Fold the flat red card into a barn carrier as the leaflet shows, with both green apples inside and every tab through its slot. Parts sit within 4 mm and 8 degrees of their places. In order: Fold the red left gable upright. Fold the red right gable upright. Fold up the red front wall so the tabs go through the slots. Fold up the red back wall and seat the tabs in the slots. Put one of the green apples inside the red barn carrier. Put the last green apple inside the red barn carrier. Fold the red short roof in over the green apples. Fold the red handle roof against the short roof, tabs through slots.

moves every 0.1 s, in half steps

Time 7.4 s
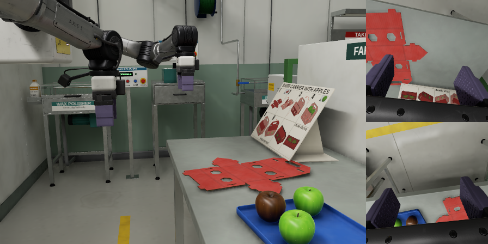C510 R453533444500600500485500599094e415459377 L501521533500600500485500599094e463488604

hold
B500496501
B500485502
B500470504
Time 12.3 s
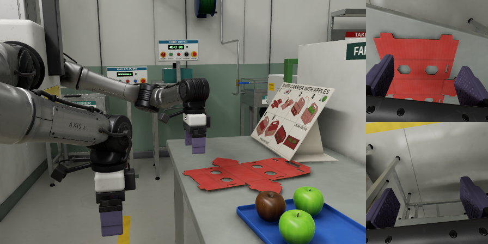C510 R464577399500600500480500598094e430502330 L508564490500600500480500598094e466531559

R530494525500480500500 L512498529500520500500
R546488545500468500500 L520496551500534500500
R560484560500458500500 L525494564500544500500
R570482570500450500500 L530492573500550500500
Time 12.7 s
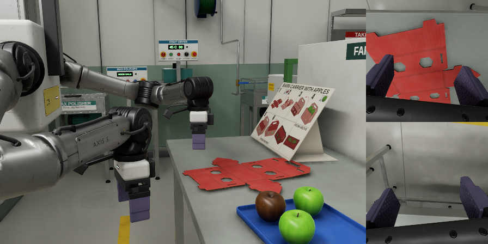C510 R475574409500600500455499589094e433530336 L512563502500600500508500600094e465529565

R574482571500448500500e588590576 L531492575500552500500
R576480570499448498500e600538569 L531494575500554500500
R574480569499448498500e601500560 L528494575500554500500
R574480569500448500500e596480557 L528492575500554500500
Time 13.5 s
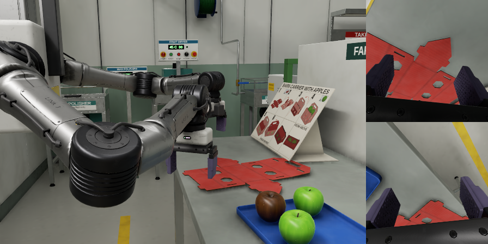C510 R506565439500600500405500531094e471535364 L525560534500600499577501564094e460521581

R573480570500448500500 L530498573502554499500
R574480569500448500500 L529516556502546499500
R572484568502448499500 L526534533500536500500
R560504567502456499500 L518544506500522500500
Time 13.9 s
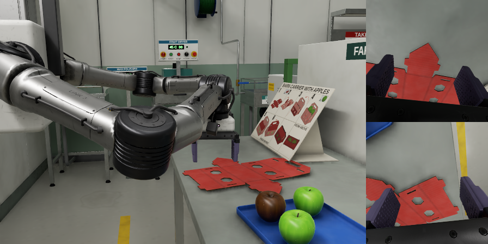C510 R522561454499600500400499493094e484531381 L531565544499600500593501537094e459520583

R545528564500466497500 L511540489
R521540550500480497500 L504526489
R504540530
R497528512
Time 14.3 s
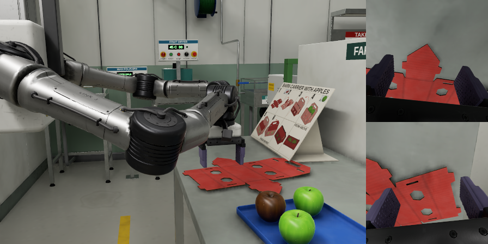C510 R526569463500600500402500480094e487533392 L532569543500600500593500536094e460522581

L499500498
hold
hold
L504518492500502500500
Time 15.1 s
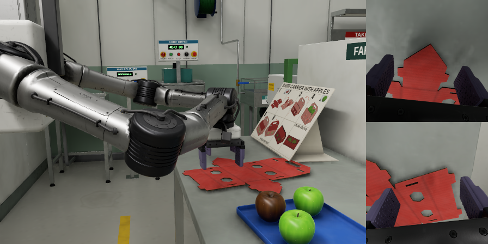C510 R526569463501600500402501481094e487534392 L534581537500600500594500535094e461528574

L503544490e503512485
L500528500e501506494
L501518502
hold
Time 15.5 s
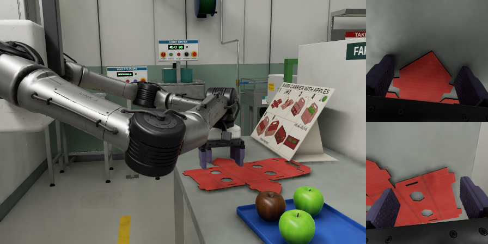C510 R526569463501600500402501481094e487534392 L534588536500600500594500534094e461530572

hold
hold
L500500500
L498500501500500500496
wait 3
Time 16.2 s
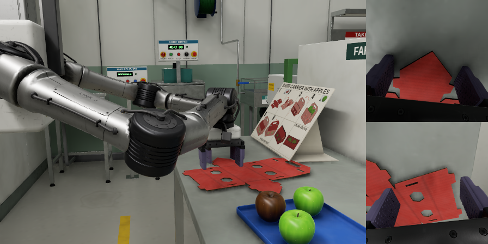C510 R526569463501600500402500481094e487534392 L534588536500600500594500534094e461530572

L500498500
L500498500500500500496
hold
L500500500500500500496
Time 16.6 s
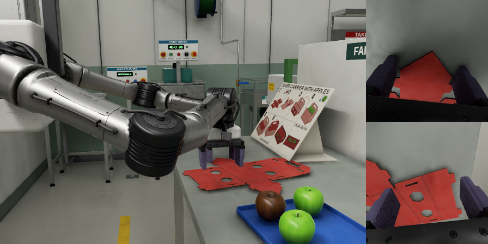C510 R526569463501600500402501481094e487534392 L534588536500600500594500534086e461530572

hold
L500500500500500500496
hold
L500500500500500500496
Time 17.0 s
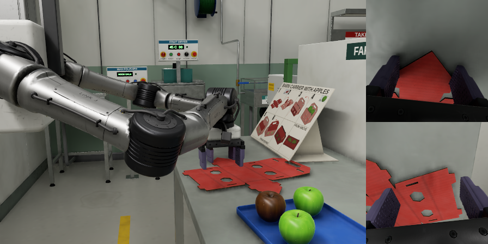C510 R526569463501600500402501481094e487534392 L534588536500600500594500534078e461530572

hold
L500500500500500500496
hold
L497500500
L492500499
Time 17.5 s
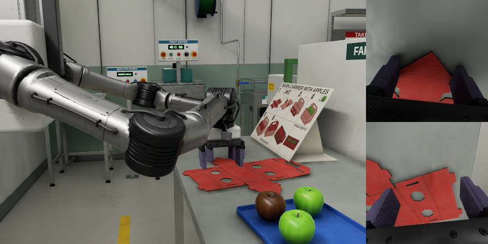C510 R526569463501600500402501481094e487534392 L534588536500600500594500534078e461530572

L486500498
L482500496
L483498498
L489498499
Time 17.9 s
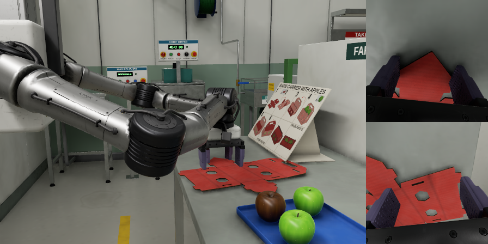C510 R526569463500600500402500481094e487534392 L530588536500600500594500534078e460531575

hold
hold
hold
R499500496 L501500494 B500501501
R499500488 L503500488 B501502503
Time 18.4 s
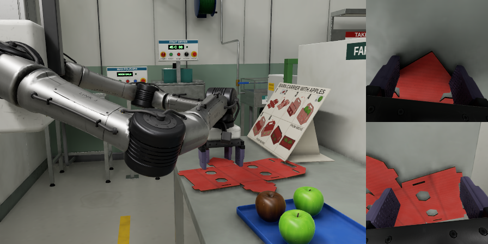C510 R526569463501600500402501481094e487534392 L530588535500600500594500534078e459531575

R500500480500502500500 L505500478500502500500 B501504506
R501500469500504500500 L511500469500504500500 B500505510
R499500460501506502500 L512500457500506500500 B500507513
R496502450500508503500 L513500449500506500500 B501509516
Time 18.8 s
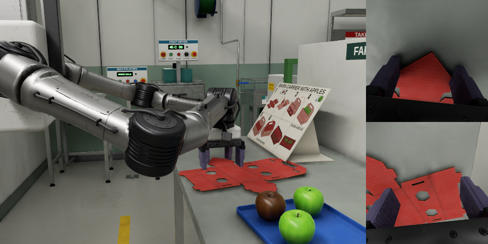C510 R526569463500600500402500481094e487533391 L530588535500600500594500535078e459531574

R497500444500508500500 L515500442500508500500 B501510518
R497500438500508500500 L517500438500508500500 B501511520
R496500434500508500500 L518500432500508500500 B501512521
R497500431500508500500 L518500430500508500500 B501512522
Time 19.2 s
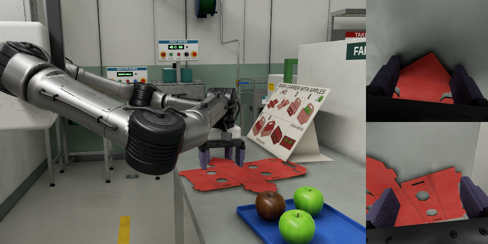C510 R526569463500600500402500481094e487533391 L530588535500600500594500534078e458531572

R494500431500508500500 L517500428500510500500 B502512523
R496500430500510500500 L517500428500508500500 B502512522
R496500434500510500500 L517500431500508500500 B502512521
R493500437498508501500 L513500436500508500500e519488440 B502511520
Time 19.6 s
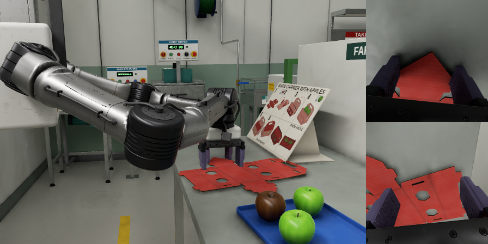C510 R526569463500600500402500481094e487530391 L530588535500600499594500534078e456530568

R495500442498506501500 L513502442500508500500 B502510519
R496500450500506500500e479482458 L510500449500506500500 B502509517
R495500458500506500500 L509500457500504500500 B502507514
R497498467500504500500 L508500468501502502500 B502505510
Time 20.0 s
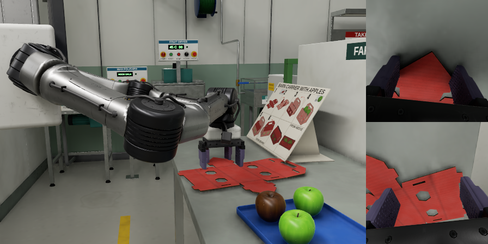C510 R526569463500600500402500481094e487527391 L530588535500600499594500534078e455529564

R498500478500502500500 L505500478501502502500 B501504507
R500500487 L503500488 B500502504
hold
hold
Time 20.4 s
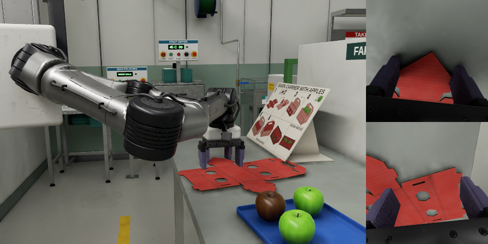C510 R526569463500600500402500480094e487526391 L530588536500600500594500534078e454528562

L499500498500498500500
hold
L500500500
hold
hold
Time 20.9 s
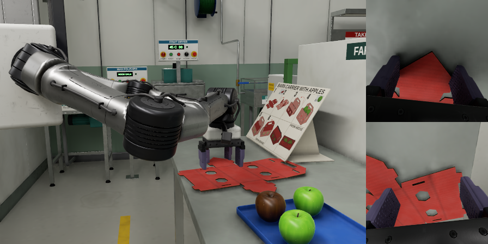C510 R526569463500600500402500480094e487526391 L530588535500600500594500534078e454528563

R515502516502498493460
R530502535505496483460
R550504560509496475460
R565506576511494469500
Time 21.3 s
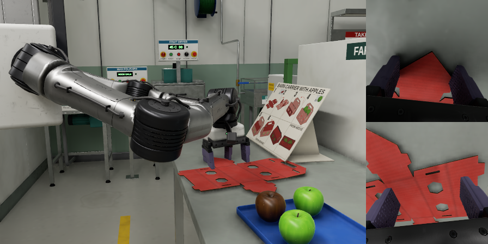C510 R534570472513599505403514478094e489528396 L530588535500600500594500534078e454528562

R574506584512492463500
R575506586512492460500
R574506587512494460500
R574504587512494460460
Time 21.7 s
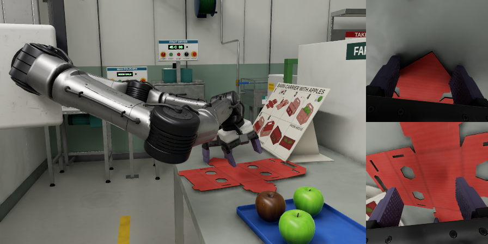C510 R550571491539591514412541476077e494533409 L530588535500600500594500534078e454528562

R575504589512492460460
R574504587512492460460
R574502587513492462460
R574502587513492462460e510514574
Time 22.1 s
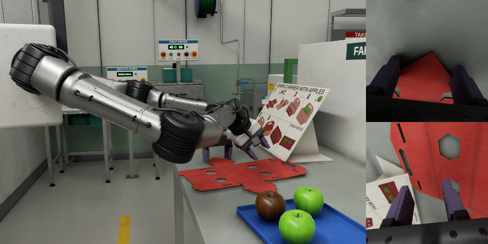C510 R565572509561575524429566476041e497538424 L530588535500600500594500534078e454528562

R574502587512492460460
R571502584510492461463
R564506574510494467500
R558512561509496475500
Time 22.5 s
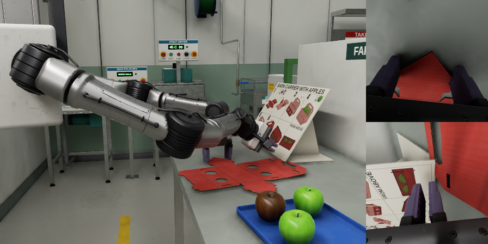C510 R580573526576556533448583478005e498541442 L530588535500600500594500534078e454528562

R548518541506498485500
R539522523
R531524514500500497500
R526522510 L500502500
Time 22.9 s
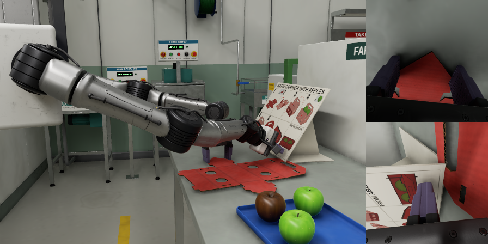C510 R588578532578552534453586479000e497541455 L530588535500600500594500534078e454528562

R518512506 L496502501
R511504501 L491502502
R510500500 L488502501
R508500501 L487502503
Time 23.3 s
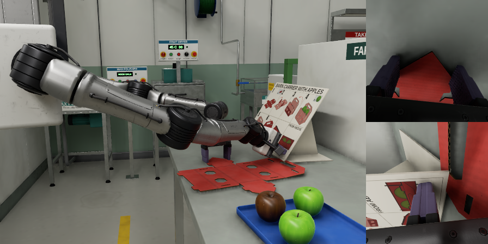C510 R590578533578552534453586479000e497540460 L529588536501600500594499535078e454529565

R512502499 L481502502
R518504496 L477502503
R521504494 L473504501
R525504490 L468506502
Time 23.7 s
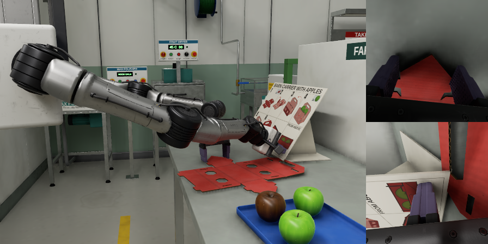C510 R590578534578552534452585479000e497539461 L528587536504600500594496535080e452530569

R527504489 L464510503
R529506488 L461512503500500510496
L462510500500502510496
L484500502501500504496
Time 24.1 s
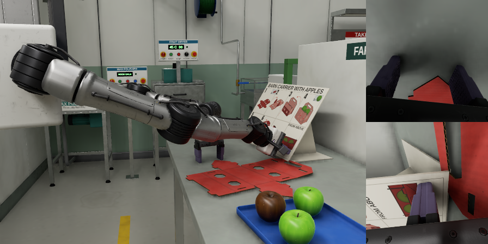C510 R594578533579552534452586479000e497537465 L523588536501600500594499535077e451531574

R500502500 L494500502500500503496
hold
hold
R500500500
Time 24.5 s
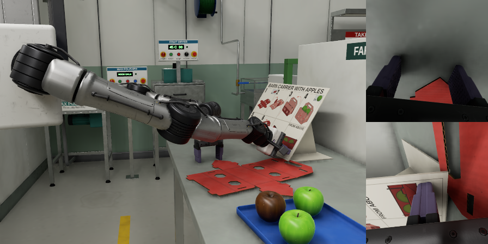C510 R594579533579552534453586479000e497537465 L522588537500600500594500535073e450532575

L500500500500500500496
L500500500500500500496
hold
hold
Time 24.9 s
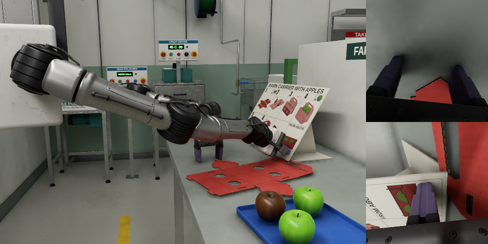C510 R594579533579552534453586479000e497537465 L522588537500600500594500535071e450532575

hold
L499500498500500500496
hold
L499500498500500500496
